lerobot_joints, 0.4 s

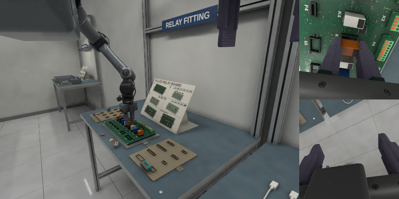R joints -8 131 7 137 -56 24 150, 329 -360 462, 0 0 -100, 0 -100 0, 94. L joints 47 63 -100 104 -44 -28 46, 283 346 56, 0 0 -100, 96 27 0, 28. Torso joints 619. Base. Camera 115 -525 443, 31 91 -28, 94 -34 -4
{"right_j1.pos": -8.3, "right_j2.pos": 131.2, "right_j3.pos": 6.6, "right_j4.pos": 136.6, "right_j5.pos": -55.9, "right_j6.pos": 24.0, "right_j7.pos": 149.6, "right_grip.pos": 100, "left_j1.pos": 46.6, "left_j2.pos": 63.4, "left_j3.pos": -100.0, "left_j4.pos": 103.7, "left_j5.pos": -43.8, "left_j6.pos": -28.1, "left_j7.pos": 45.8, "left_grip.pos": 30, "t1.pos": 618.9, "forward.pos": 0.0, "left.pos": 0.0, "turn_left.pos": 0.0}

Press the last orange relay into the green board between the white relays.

{"right_j1.pos": -8.3, "right_j2.pos": 131.2, "right_j3.pos": 6.6, "right_j4.pos": 136.6, "right_j5.pos": -55.9, "right_j6.pos": 24.0, "right_j7.pos": 149.6, "right_grip.pos": 100, "left_j1.pos": 45.9, "left_j2.pos": 61.9, "left_j3.pos": -100.2, "left_j4.pos": 102.2, "left_j5.pos": -43.4, "left_j6.pos": -28.8, "left_j7.pos": 45.8, "left_grip.pos": 0, "t1.pos": 618.9, "forward.pos": 0.1, "left.pos": -0.1, "turn_left.pos": 0.0}
